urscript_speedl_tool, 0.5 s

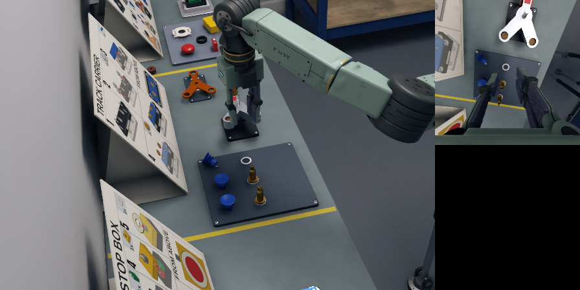R -9 791 1006, 0 100 0, 93 0 38, 34. Camera 923, -5 66 75, 100 8 0

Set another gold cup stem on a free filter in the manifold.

speedl(in_tool([-0.139, -0.035, 0.078, 0.00, 0.00, 0.00]), a=5)
rq_move(182)
